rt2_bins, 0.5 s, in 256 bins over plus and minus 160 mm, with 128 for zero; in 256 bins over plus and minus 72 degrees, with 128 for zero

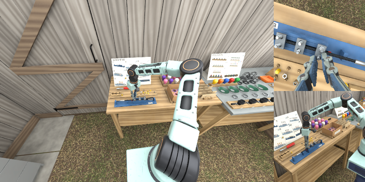R 542 89 81, 0 1 -100, -52 86 0, 12. Base. Camera 0 126 726, 68 -8 -73, -12 -99 0

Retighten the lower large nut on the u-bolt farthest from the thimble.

0 129 126 128 128 128 76 254 128 128 128
